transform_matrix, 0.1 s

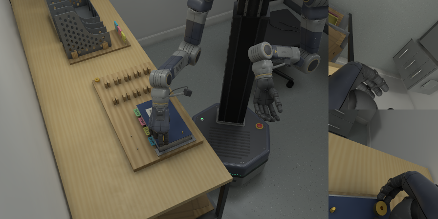R 525 -298 840, 0 -1 -100, 99 12 0, 30, tips 15 25 124, 23 70 125, 6 70 126, -10 40 63, -21 38 57. L 459 103 980, 94 34 2, -4 6 100, 30, tips 15 -24 124, 21 -69 126, 4 -69 125, -13 -70 122, -28 -72 109. Base. Camera 1238 -129 1843, -64 -15 -75, -18 98 -3
right matrix: -0.121 0.993 -0.001 0.525 0.993 0.121 -0.009 -0.298 -0.009 -0.002 -1.000 0.840; gripper: 0.030; thumb: 0.015 0.025 0.124; index: 0.023 0.070 0.125; middle: 0.006 0.070 0.126; ring: -0.010 0.040 0.063; little: -0.021 0.038 0.057
left matrix: -0.341 -0.039 0.939 0.459 0.938 0.058 0.343 0.103 -0.068 0.998 0.016 0.980; gripper: 0.030; thumb: 0.015 -0.024 0.124; index: 0.021 -0.069 0.126; middle: 0.004 -0.069 0.125; ring: -0.013 -0.070 0.122; little: -0.028 -0.072 0.109
base: 0.000 0.000 0.000

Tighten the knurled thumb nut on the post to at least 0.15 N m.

right matrix: -0.558 0.830 0.002 0.525 0.830 0.558 -0.008 -0.298 -0.008 -0.002 -1.000 0.841; thumb: 0.015 0.024 0.124; ring: -0.010 0.040 0.065; little: -0.021 0.039 0.058
left matrix: -0.341 -0.038 0.939 0.459 0.938 0.058 0.343 0.103 -0.067 0.998 0.016 0.980; ring: -0.012 -0.070 0.122
